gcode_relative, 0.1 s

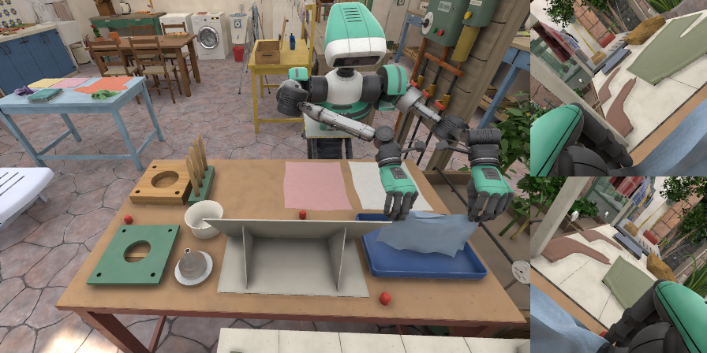R 733 41 166, 34 3 -94, 94 10 34, 0, tips 15 35 126, 21 49 125, 4 50 127, -12 47 122, -27 49 110. L 736 233 166, 33 -5 -94, -92 19 -33, 0, tips 14 -37 125, 20 -50 126, 4 -49 126, -13 -47 122, -27 -49 110. Base. Camera 1206 -295 696, -77 -5 -63, -3 100 -3

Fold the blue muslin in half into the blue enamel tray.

T1 G91 G1 X2.0 Y0.1 Z4.6 A0.2 B-0.5 C0.0 S0.0
T2 G91 G1 X1.8 Y-0.1 Z3.6 A-0.1 B-0.6 C0.0 S0.0
